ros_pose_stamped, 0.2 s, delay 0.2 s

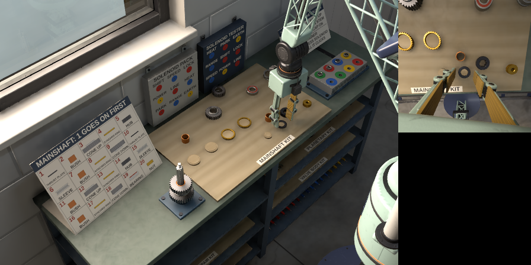R 599 -58 60, 0 0 -100, -17 -98 0, 60. Camera -238 1136 1531, 50 -45 -74, -68 -73 -2
pose: {position: {x: 0.5992, y: -0.0578, z: 0.0600}, orientation: {x: -0.996, y: 0.087, z: 0.001, w: 0.000}}
gripper: {position: 0.0595}

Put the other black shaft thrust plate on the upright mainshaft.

pose: {position: {x: 0.5993, y: -0.0578, z: 0.0424}, orientation: {x: -0.996, y: 0.086, z: 0.000, w: 0.000}}
